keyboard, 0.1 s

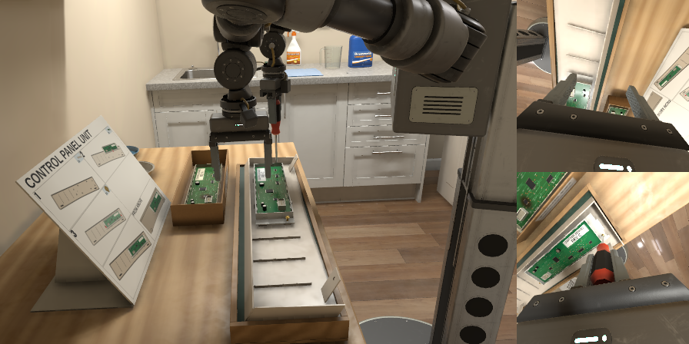R 39 313 1165, 1 100 0, 38 0 93, 28. L -42 315 755, 1 100 -1, -100 1 -3, 91. Base. Camera 516, -1 38 92, 100 3 0

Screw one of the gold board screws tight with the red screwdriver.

R> x28
